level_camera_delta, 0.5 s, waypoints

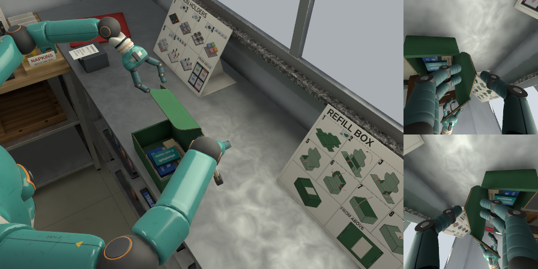R 20 751 654, 7 75 65, -90 33 -28, 33, tips 0 -25 145, 12 25 146, -12 25 146. L -157 749 965, 60 75 -26, 69 -33 65, 35, tips 0 26 145, 12 -25 146, -12 -25 146. Base. Camera 948, 0 72 70, 100 0 0

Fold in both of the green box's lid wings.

R500521515501501499501t500499501i500500501m500500501 L517522490500500499499t500499501i500500501m500500501 B500500500
